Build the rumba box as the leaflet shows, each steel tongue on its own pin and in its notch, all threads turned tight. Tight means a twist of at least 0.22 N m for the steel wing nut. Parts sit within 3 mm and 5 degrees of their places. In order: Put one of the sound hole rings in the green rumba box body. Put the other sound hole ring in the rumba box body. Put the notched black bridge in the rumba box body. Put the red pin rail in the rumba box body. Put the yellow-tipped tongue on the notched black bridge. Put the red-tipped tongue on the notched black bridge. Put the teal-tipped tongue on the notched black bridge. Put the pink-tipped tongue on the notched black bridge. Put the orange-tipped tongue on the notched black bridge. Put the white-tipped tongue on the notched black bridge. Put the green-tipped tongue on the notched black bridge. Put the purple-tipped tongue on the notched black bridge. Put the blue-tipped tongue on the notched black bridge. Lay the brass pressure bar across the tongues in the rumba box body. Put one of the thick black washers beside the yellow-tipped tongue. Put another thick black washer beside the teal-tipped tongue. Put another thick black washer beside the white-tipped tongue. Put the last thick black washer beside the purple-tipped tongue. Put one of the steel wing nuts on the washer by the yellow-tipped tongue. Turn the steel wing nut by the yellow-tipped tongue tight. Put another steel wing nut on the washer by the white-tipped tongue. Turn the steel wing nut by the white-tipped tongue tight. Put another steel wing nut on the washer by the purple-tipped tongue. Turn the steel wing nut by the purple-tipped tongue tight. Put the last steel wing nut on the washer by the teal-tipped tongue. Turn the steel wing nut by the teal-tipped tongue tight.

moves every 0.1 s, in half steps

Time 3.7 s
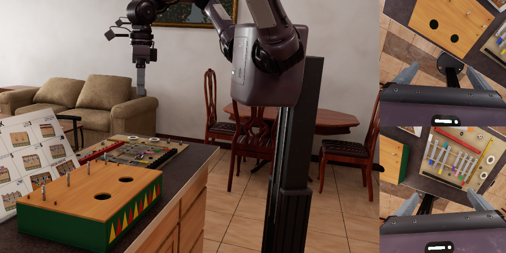C515 R449527621500600500484500599110e516453656 L467540501500600500484500599110e534457465

B500496513
B499498508
B498496516
B497491531
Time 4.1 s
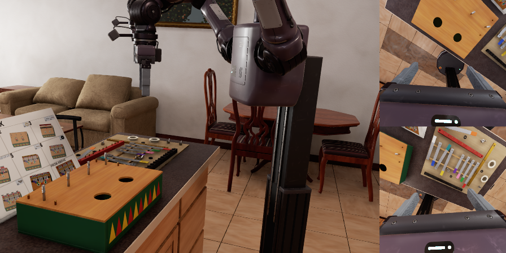C515 R446527617500600500480500598110e512453655 L470540498500600500480500598110e538457465

B496487545
B495484556
B493482564
B493481569
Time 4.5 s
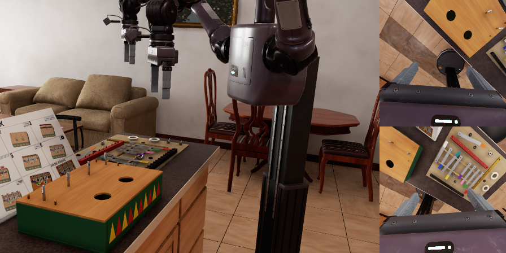C515 R441527602500600500464500593110e499453650 L484540488500600500464500593110e556457467

B493480571
B494480569
B494482564
B495485555
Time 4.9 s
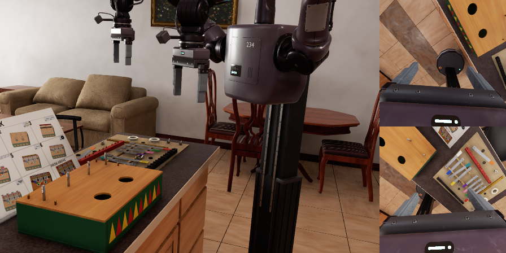C515 R438526581500600500445500584110e485453641 L504540480500600500445500584110e579457474

B495488544
B497492531
B498496516
hold
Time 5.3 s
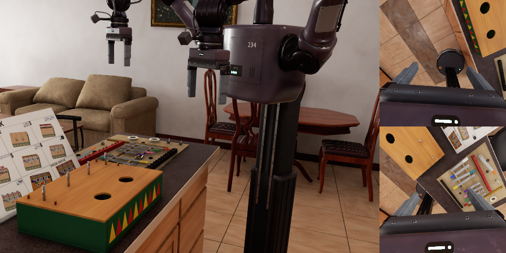C515 R437527571500600500437500578110e478453635 L513540477500600500437500578110e589457478

hold
hold
hold
hold
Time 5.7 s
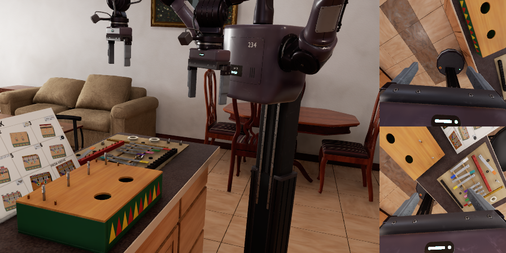C515 R437527571500600500437500578110e478453635 L513540477500600500437500578110e589457478

R501518533500500500464e508498517
R500538565e507508546
R499550585e507518560
R496554592e509520562
